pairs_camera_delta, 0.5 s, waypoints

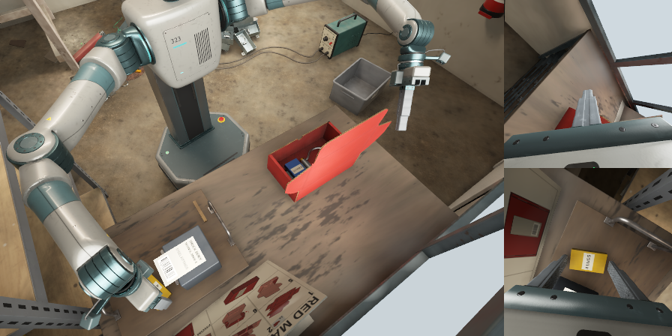R -261 318 707, 0 51 86, -79 -53 31, 97. L 452 -126 822, -2 97 24, -2 24 -97, 0. Base. Camera 811, 0 -51 -86

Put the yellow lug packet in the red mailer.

R: position x=+0 y=+7 z=+12 rotation rx=-0.2 ry=+0.1 rz=-0.1 | L: position x=+0 y=+0 z=+0 grip=+1 | base forward=+0 left=+0 turn_left=+0.0
